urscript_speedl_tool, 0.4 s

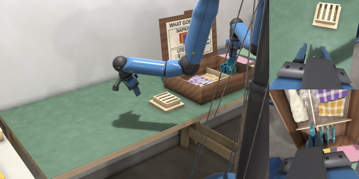R 611 711 1975, 0 100 -1, -59 0 81, 8. L -9 733 1561, 29 84 45, 62 20 -76, 50. Base. Camera 1678, 0 42 91, 100 1 0

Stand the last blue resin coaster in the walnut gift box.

speedl(in_tool([-0.118, -0.002, 0.061, 0.00, 0.00, 0.00]), a=5) # right
rq_move(240) # right
speedl(in_tool([0.000, 0.000, 0.000, 0.00, 0.00, 0.00]), a=5) # left
rq_move(120) # left
set_base([0.000, 0.000, 0.000])
